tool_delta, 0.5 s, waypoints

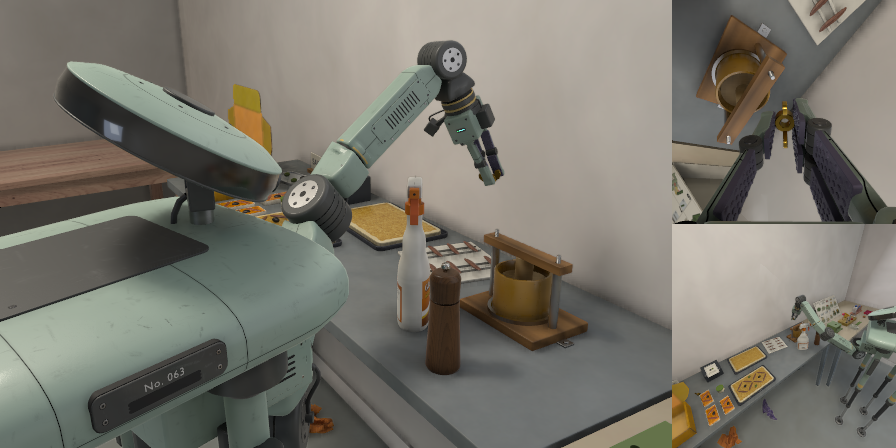R 292 332 1223, 42 90 10, 40 -29 87, 16. Base. Camera 621, -1 33 94, 100 3 0

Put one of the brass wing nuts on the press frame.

R394429581511530447484 B500500500
